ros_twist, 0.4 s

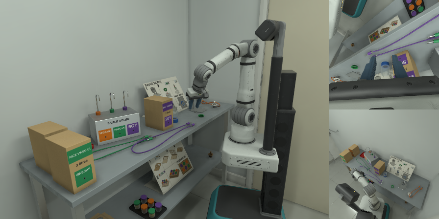R 332 204 1020, 27 -35 -90, 77 64 -2, 34. Base. Camera 91 1397 1370, 32 -90 -29, -95 -32 -4

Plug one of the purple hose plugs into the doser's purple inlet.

twist: {linear: {x: 0.042, y: -0.114, z: -0.087}, angular: {x: -0.06, y: -0.03, z: -0.67}}
gripper: {position: 0.034}
cmd_vel: {linear: {x: 0.000, y: 0.000}, angular: {z: 0.000}}
